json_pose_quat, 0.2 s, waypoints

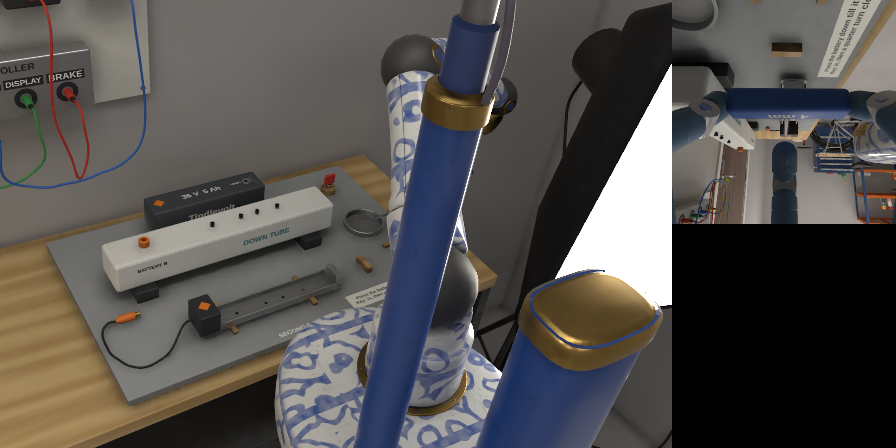R 412 -229 978, -2 68 -73, -89 32 32, 58, tips 0 -48 146, 45 29 146, -8 5 137. Base. Camera -475 548 1797, 65 -46 -61, -50 -86 11
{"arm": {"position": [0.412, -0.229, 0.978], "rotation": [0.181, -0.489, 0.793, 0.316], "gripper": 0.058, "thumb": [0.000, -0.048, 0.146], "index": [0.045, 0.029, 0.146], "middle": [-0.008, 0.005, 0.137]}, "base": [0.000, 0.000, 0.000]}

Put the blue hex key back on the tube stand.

{"arm": {"position": [0.411, -0.230, 0.937], "rotation": [0.192, -0.514, 0.777, 0.307], "gripper": 0.043, "thumb": [-0.001, -0.016, 0.137], "index": [0.015, -0.010, 0.132]}}
